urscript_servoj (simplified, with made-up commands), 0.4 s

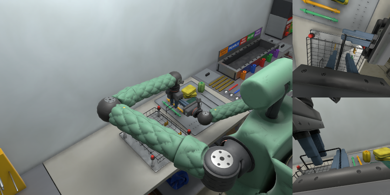R joints 37 49 -72 129 -41 -74 89, 688 -158 1023, 100 0 -1, 0 -100 -1, 3. L joints 93 19 -104 104 90 -77 -5, 687 -97 1030, -1 1 -100, -100 0 1, 28. Torso joints 788. Base. Camera -216 740 2171, 62 -43 -66, -61 -79 -6
right: servoj([0.6457, 0.8583, -1.2649, 2.2583, -0.7070, -1.2922, 1.5518])
right: rq_move(248)
left: servoj([1.6238, 0.3341, -1.8091, 1.8119, 1.5646, -1.3493, -0.0947])
left: rq_move(190)
set_torso([0.788])
set_base([0.000, 0.000, 0.0000])

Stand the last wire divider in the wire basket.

right: servoj([0.6453, 0.8612, -1.2630, 2.2613, -0.7057, -1.2917, 1.5525])
right: rq_move(255)
left: servoj([1.6038, 0.3309, -1.8190, 1.8049, 1.5410, -1.3350, -0.0930])
set_torso([0.787])
set_base([0.000, 0.000, -0.0005])
